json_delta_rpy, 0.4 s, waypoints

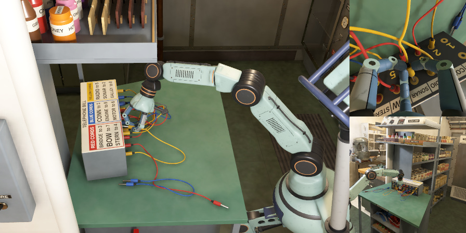R 641 -122 84, 38 34 -86, 52 69 50, 7, tips 0 -10 131, 9 10 134, -10 -4 130. Base. Camera 534 1001 1112, -4 -76 -65, -100 4 2

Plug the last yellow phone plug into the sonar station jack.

{"arm": {"position": {"x": 8.4, "y": 0.0, "z": 13.5}, "rotation": {"roll": 2.9, "pitch": -6.7, "yaw": -1.3}, "grip": 0.00, "thumb": {"thumb_x": 0.0, "thumb_y": 10.5, "thumb_z": -7.4}, "index": {"index_x": -18.8, "index_y": -15.9, "index_z": -17.8}, "middle": {"middle_x": 17.6, "middle_y": -0.6, "middle_z": -11.9}}, "base": {"forward": 0.1, "left": 0.0, "turn_left": 0.0}}
